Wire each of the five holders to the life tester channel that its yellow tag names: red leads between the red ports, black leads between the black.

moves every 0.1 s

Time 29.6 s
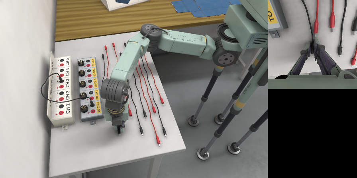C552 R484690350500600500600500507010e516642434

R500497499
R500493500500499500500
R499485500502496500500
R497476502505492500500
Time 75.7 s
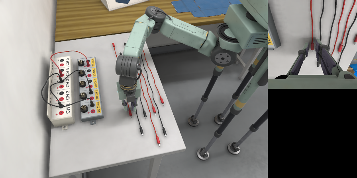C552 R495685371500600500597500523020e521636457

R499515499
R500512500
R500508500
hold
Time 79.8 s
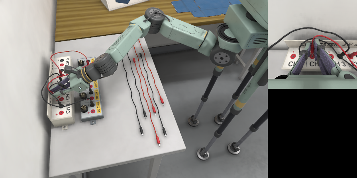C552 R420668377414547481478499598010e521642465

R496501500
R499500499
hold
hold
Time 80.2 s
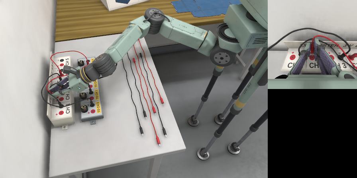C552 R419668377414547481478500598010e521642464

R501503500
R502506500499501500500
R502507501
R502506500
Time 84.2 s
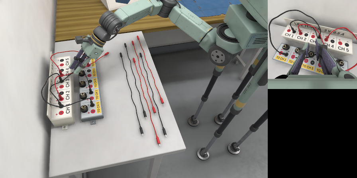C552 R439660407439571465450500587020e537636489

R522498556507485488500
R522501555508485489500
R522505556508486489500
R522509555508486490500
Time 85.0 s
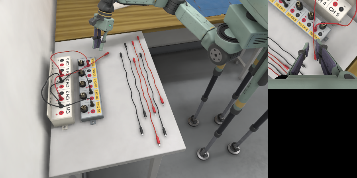C552 R456668451476592469419500559020e550640503

R514532535510487492500
R511531527509489494500
R507525518507492496500
R503517510505496497500
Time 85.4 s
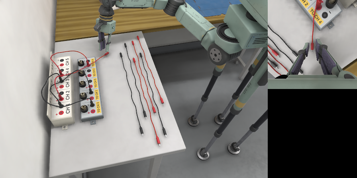C552 R460680461487596476412500547020e550643505

R502509504
hold
hold
hold
R499504499
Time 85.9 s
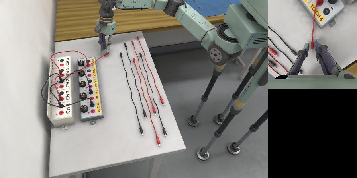C552 R461681462489597478411500547020e550644505

R499509498501501500500
R499512497502502500500
R498513496501502500500
R498511497
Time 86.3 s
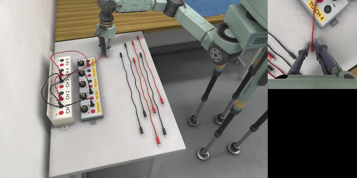C552 R460686460488597479413500549020e550645505

R499508498
hold
R500501500
R500500500500500500489
hold
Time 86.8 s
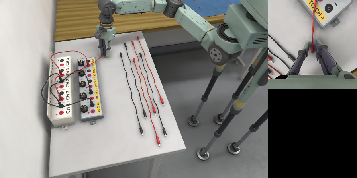C552 R460688460488597479413500549020e550646505

R500500500
hold
R500500500500500500497
hold
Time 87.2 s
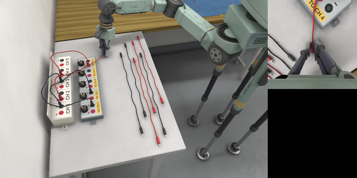C552 R460688460488597479413500549010e550646505

hold
R500498500
R501494500500501500500
R503487497498504501500
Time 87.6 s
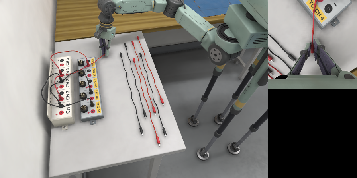C552 R460687460488597479413500549010e550646505

R505480494495507503500
R507474489492510505500
R508470483490514507500
R508473477489516509500
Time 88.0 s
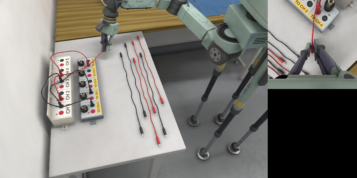C552 R463677456478594472421500561010e555644508

R507478472488517511500
R503485469489517511500
R500490466490518512500
R495496462490519513500
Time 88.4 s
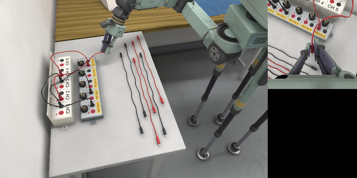C552 R464669442455583467440499580010e563643513

R491502463491519514500
R485506463491518515500e492498495
R481509466493517515500e483502491
R477510472494516513500
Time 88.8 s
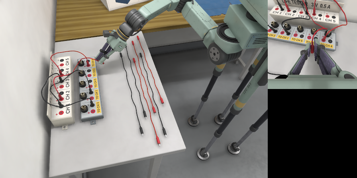C552 R459671427431567473463499593010e560642511

R474510476496514512500
R472508482497510509500
R473507488499506505500
R475505494500503502500
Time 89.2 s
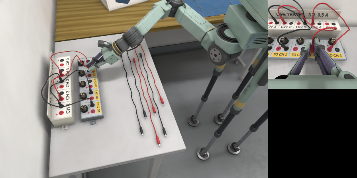C552 R448675419420557481477500597010e549645504

R480503496500501501500
R486502498
R491501499
hold
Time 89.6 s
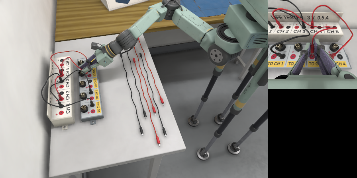C552 R441675417419556482478500598010e545647501

R499500499
hold
R500500500
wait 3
R501500500
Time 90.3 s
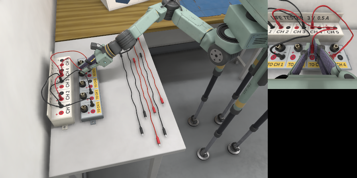C552 R441675417419556482478500598010e544647501

hold
hold
hold
R501503501
R502506501
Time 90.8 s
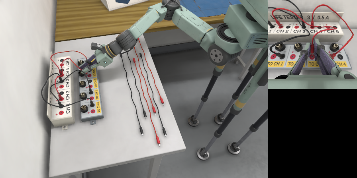C552 R441676418419556482478500598010e545647501

R502507501
R502506500
R502504500
R501503500
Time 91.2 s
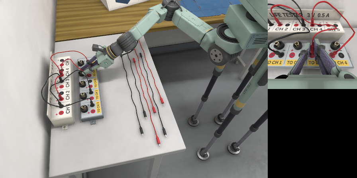C552 R442678418419556482478500598010e545649501

R503503500
R506502501e504497503
R508501502e505497504
R509500501e505497504
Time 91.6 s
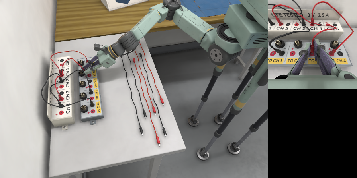C552 R444677418419555482478500598010e546648502

R507500501e504498503
R506500501500500499495e504498503
R504502500e502500502
R502504500e500500500
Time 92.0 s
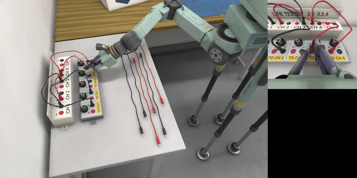C552 R446677418419555482478500598010e547648503

hold
hold
hold
hold
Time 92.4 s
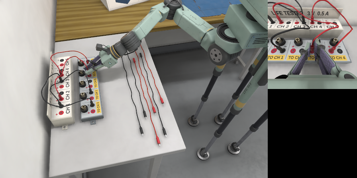C552 R446678418419556482478500598010e547648503

hold
R500505500
R500509500
R500512500
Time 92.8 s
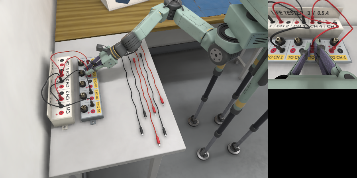C552 R446679418418555482478500598010e547648504

R500514500
hold
hold
R500505500
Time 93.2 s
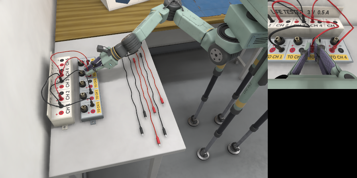C552 R446680418418554482478500598010e547650504

R500501500500500498510
R500500500500500498507
hold
hold
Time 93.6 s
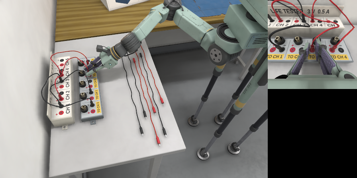C552 R446680418419556482478500598017e547649504

hold
R501498500
R504494500500501500503
R509488499500503499500
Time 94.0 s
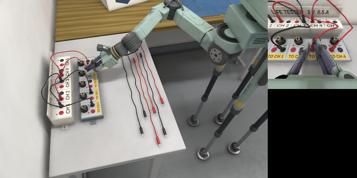C552 R447678419419556483479500598020e548648504

R514484496500506497500
R517483489501510493500
R518484483501514490500e482467474
R520486476501517489500
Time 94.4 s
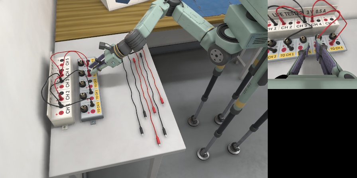C552 R454671413424564496495501600020e544639498

R523487471500520488500
R525490467499521487500e469480450
R527492466498521487500e471487450
R529494463497521487500e474489448
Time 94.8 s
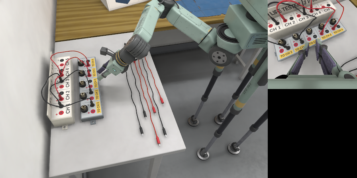C552 R466667400439578515526501597020e532630479

R531495460497521487500
R532498459496521487500
R533500459494522488500
R534502458493522488500
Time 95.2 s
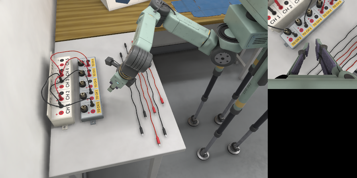C552 R480666382461588525555500584020e524626456

R533503460492521489500
R532506461491520490500e493503466
R530509464491520491500e495503472
R528511466490521491500
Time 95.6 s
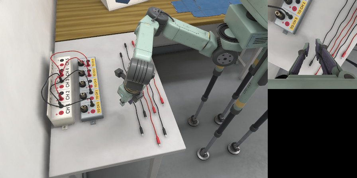C552 R493669366482596522577500564020e521627441

R527513468489521492500
R524516471488521493500e499503493
R522519475488521494500e500500500
R518520480489518495500
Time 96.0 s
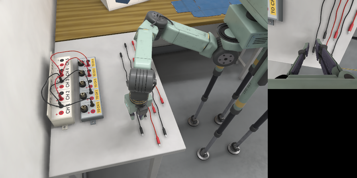C552 R503676354496599510593500537020e520629437

R514520484490515496500
R508516490493511498500
R505511494495507499500
hold
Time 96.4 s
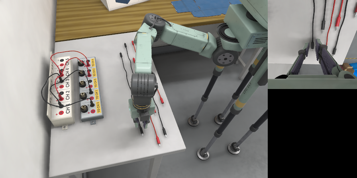C552 R507682350500600501597500524020e518633439

R501502500499501500500
hold
hold
R500504500
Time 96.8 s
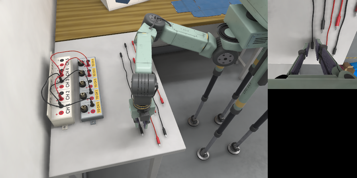C552 R507682350500600500597500523020e518633439

R500509500500500499500
R500514500
R499515500
R500512500
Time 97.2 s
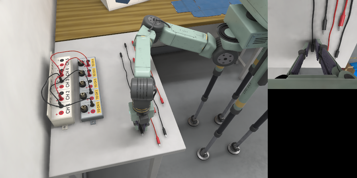C552 R507688350501600500597499523020e518636439

R500507500499500500500
R500504500
hold
R500500500
R500500500500500500489
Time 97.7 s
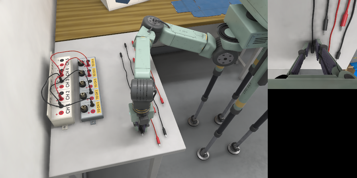C552 R507689350501600499597500523020e517637440

hold
hold
hold
R500500500500500500497
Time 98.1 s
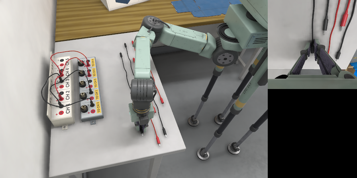C552 R507689350501600499597500523011e517637440

hold
hold
R500497500
R499492500501499500500
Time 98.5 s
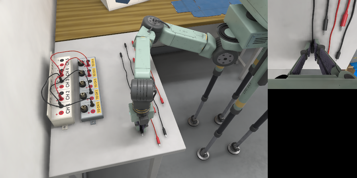C552 R507689350501600499597500523010e517637440

R498482502503496501500
R496472503506492502500
R492462507509487503500
R487457511511483504500
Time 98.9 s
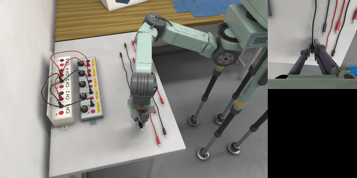C552 R505678352498600507594500534010e519630436

R480455517513480506500
R473458523513478508500
R466465528513478509500
R460470532513478510500
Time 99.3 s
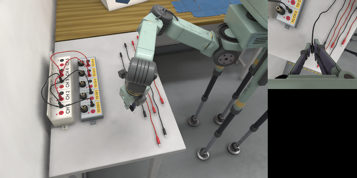C552 R494660361482596522579500561010e524620434

R457477534512479510500
R453482536511479511500
R452488536509479512500e505497530
R452493534508479512500e503503533
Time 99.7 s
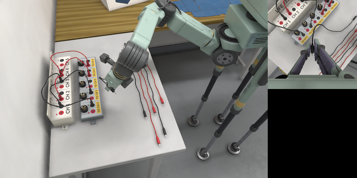C552 R475652376460587528557500582010e527615443

R451499531507479513500e498515535
R450502528506479514500e497520538
R448507525505478515500e496529540
R450510520504478515500e498530538
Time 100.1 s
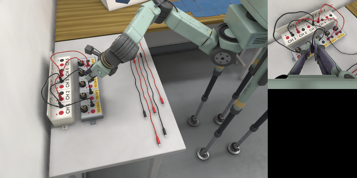C552 R453653388437575519529500596010e526623458

R453515513502478515500
R456518506501478516500
R459522497500478516500
R464523489499479514500
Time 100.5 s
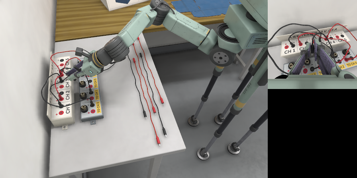C552 R434659391419559499498499600010e526635471

R469522484498483512500e497524509
R473517485498488509500e496516501
R477511488498492505500e495510495
R480508491499496502500
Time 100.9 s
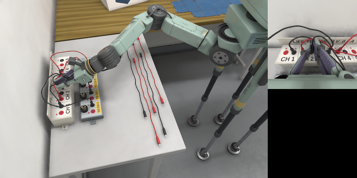C552 R422666386414548483480499598010e524643472

R486505494
R491502496
R496501499
R499501499
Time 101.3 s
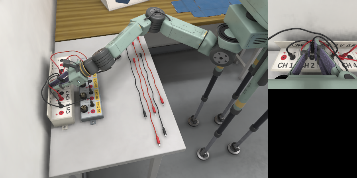C552 R417667385414547482479499598010e523644469

hold
hold
hold
hold
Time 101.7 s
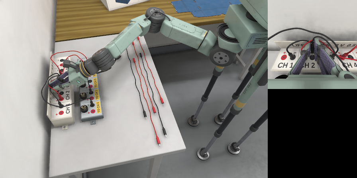C552 R417668384414547481479500598010e523644469

R501503501499500500500
R502506501
R502507501499500501500
R502506501
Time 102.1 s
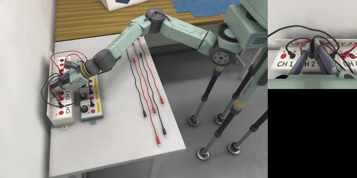C552 R418669385414547481479501598010e523646470

R501505501
R501503500
R503503500
R505502500
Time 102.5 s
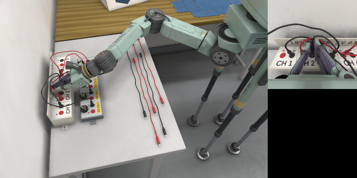C552 R419670385413546481479501598010e523646471

R507502500
R507501501
R507501501
R507501500500499499495
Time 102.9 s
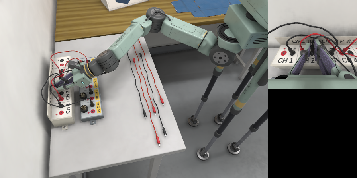C552 R421670385413546481479501598010e524646473

R504502500
R501503499500500499500
R500503499
hold
